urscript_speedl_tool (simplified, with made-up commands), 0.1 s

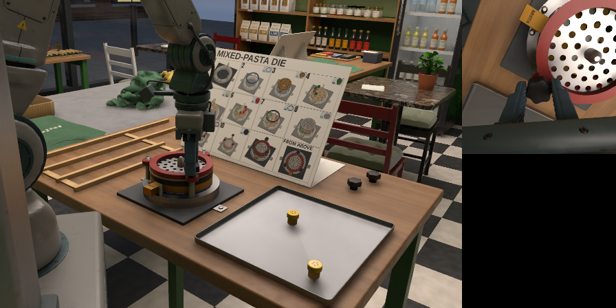R -67 340 803, 0 100 0, 3 0 100, 30. Base. Camera 437, 1 36 93, 100 -3 0

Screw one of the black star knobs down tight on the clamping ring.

speedl(in_tool([-0.004, -0.002, 0.000, 0.01, -0.02, -0.02]), a=5)
rq_move(255)
set_base([0.000, 0.000, 0.00])
